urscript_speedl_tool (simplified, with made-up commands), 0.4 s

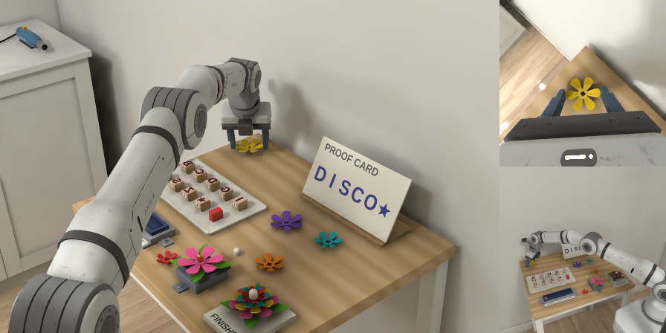R -34 785 1472, 3 93 37, 100 0 -8, 67. Base. Camera 810, -2 50 87, 100 4 0

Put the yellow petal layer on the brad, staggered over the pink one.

speedl(in_tool([-0.135, -0.019, -0.115, -0.19, 0.00, 0.47]), a=5)
rq_move(101)
set_base([0.000, 0.000, 0.000])
